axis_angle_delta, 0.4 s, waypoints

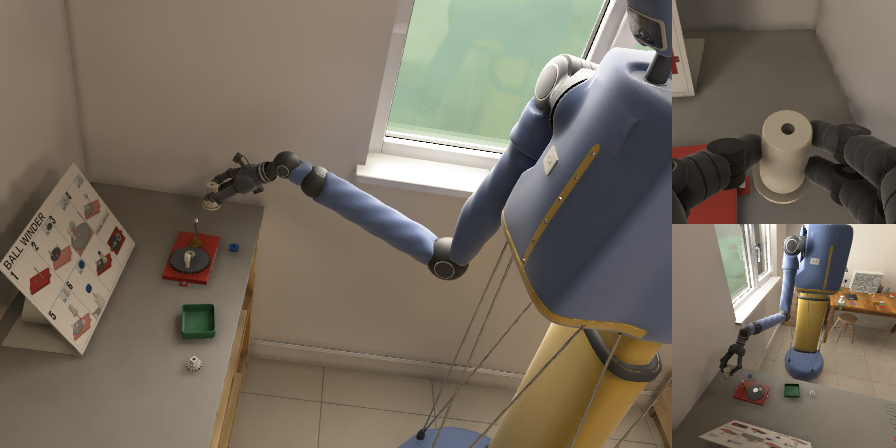R 881 -511 141, 77 -22 -60, -27 -96 1, 29, tips 0 -26 176, 15 25 178, -15 27 178. Base. Camera 724 1002 1237, -11 -78 -61, -99 3 14

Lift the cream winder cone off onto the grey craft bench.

position: -0.5 -1.6 -7.6; rotation: 0.47 0.13 -0.87 0.1; gripper: 1.4; thumb: 0.0 1.8 -0.7; index: 0.0 -1.4 -0.5; middle: 0.0 -1.6 -0.5
base: 0.0 0.0 0.0
